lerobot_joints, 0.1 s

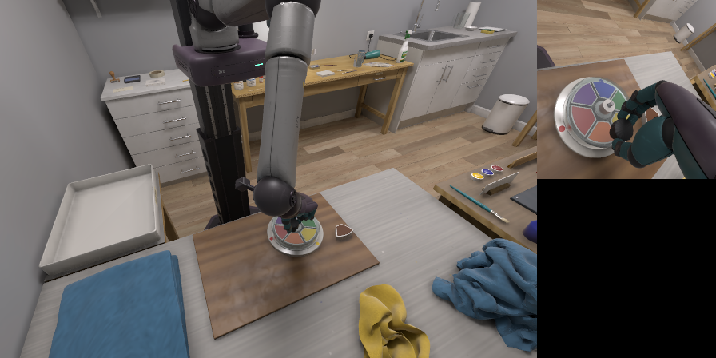R joints -5 86 -28 68 -116 -73 14, 507 -13 125, 0 0 -100, -46 89 0, 25, tips 15 27 124, 24 67 125, 6 67 125, -10 43 56, -22 42 51. Torso joints 951. Base. Camera 849 -267 638, -68 36 -64, 50 87 -3
{"j1.pos": -5.3, "j2.pos": 86.1, "j3.pos": -28.4, "j4.pos": 68.1, "j5.pos": -115.7, "j6.pos": -73.4, "j7.pos": 13.5, "grip.pos": 26, "thumb_x.pos": 15.1, "thumb_y.pos": 26.8, "thumb_z.pos": 124.0, "index_x.pos": 24.1, "index_y.pos": 66.7, "index_z.pos": 125.2, "middle_x.pos": 6.0, "middle_y.pos": 66.6, "middle_z.pos": 125.1, "ring_x.pos": -9.9, "ring_y.pos": 43.2, "ring_z.pos": 55.6, "little_x.pos": -22.0, "little_y.pos": 42.3, "little_z.pos": 50.7, "t1.pos": 950.6, "forward.pos": 0.0, "left.pos": 0.0, "turn_left.pos": 0.0}

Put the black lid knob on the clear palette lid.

{"j1.pos": -11.9, "j2.pos": 86.2, "j3.pos": -29.4, "j4.pos": 69.1, "j5.pos": -123.5, "j6.pos": -74.8, "j7.pos": 3.5, "grip.pos": 11, "thumb_x.pos": 17.0, "thumb_y.pos": 43.2, "thumb_z.pos": 119.4, "index_x.pos": 22.9, "index_y.pos": 59.2, "index_z.pos": 123.3, "middle_x.pos": 5.9, "middle_y.pos": 58.9, "middle_z.pos": 122.4, "ring_x.pos": -10.0, "ring_y.pos": 43.4, "ring_z.pos": 55.5, "little_x.pos": -21.6, "little_y.pos": 42.3, "little_z.pos": 50.7, "t1.pos": 950.6, "forward.pos": -0.2, "left.pos": 0.0, "turn_left.pos": 0.0}
